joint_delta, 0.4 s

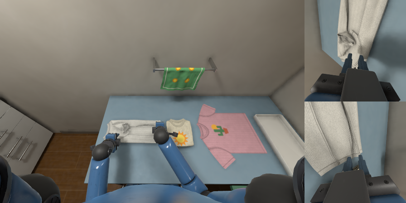R joints -34 -7 115 -21 -76 -56, 469 -46 55, 61 -1 -79, 79 0 61, 22. L joints 3 -29 132 3 -65 -94, 395 226 59, 62 0 -79, -79 1 -62, 22. Torso joints 671. Base. Head 0 52. Camera 106 0 791, 62 0 -78, 0 -100 0

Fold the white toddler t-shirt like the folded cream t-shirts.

L479535510485445524485 B500500500 E500501
